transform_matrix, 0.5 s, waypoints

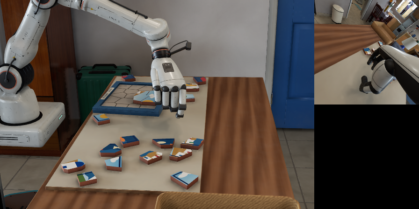R 702 -146 66, -1 1 -100, 39 -92 -1, 32, tips 22 30 158, 23 104 160, 9 62 105, -14 58 91, -31 56 84. Base. Camera 846 -1635 697, -13 92 -37, 99 12 -3
matrix: 0.921 0.389 -0.013 0.702 0.389 -0.921 0.008 -0.146 -0.009 -0.013 -1.000 0.066; gripper: 0.032; thumb: 0.022 0.030 0.158; index: 0.023 0.104 0.160; middle: 0.009 0.062 0.105; ring: -0.014 0.058 0.091; little: -0.031 0.056 0.084
base: 0.000 0.000 0.000

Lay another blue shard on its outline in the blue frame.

matrix: 0.993 -0.115 -0.007 0.760 -0.115 -0.993 0.000 -0.260 -0.007 0.001 -1.000 0.053; gripper: 0.031; thumb: 0.023 0.031 0.158; index: 0.023 0.104 0.159; ring: -0.014 0.058 0.093; little: -0.031 0.055 0.084
